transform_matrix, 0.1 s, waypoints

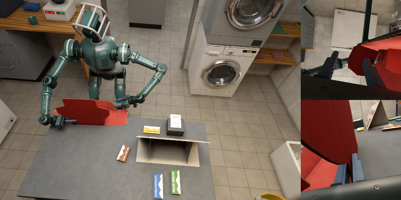R 571 -83 58, -14 99 -5, 99 14 0, 8. L 382 178 42, 3 -93 -37, 99 0 10, 52. Base. Camera 1287 453 1194, -64 0 -76, -6 100 4
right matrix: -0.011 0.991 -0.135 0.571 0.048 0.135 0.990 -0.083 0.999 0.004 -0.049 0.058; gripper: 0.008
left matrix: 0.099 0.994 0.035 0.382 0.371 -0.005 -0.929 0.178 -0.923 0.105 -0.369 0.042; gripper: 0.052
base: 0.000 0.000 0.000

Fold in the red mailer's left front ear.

right matrix: -0.011 0.991 -0.135 0.570 0.061 0.135 0.989 -0.083 0.998 0.002 -0.062 0.053; gripper: 0.004
left matrix: 0.240 0.967 0.088 0.403 0.338 0.002 -0.941 0.160 -0.910 0.256 -0.327 0.047; gripper: 0.057
base: -0.001 0.000 0.000
